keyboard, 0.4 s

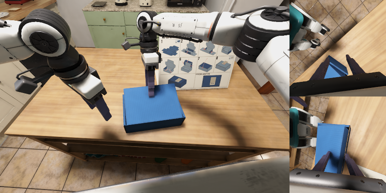R 23 389 349, 5 95 -31, -14 31 94, 63. L -159 346 210, 3 100 1, -80 2 59, 70. Base. Head -9 52. Camera 1359, 0 78 62, 100 0 0

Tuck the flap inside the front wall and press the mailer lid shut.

R> a1 r2 w5 i11 j2 x1 L> a1 s1 j1
